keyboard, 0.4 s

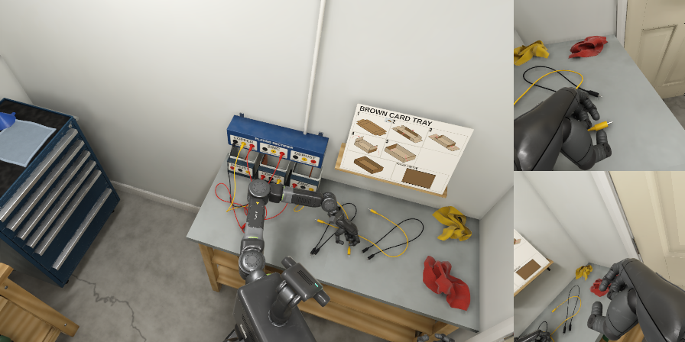R 518 1232 280, -9 42 90, 99 1 10, 9, tips 17 29 106, 18 64 108, 6 43 74, -10 40 66, -22 39 59. L 379 1549 723, -9 86 -49, -98 0 17, 9, tips 18 -30 106, 18 -64 108, 6 -43 74, -10 -40 66, -21 -39 59. Base. Camera 1602, -1 81 59, 100 1 0

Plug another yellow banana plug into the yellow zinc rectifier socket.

L> f4
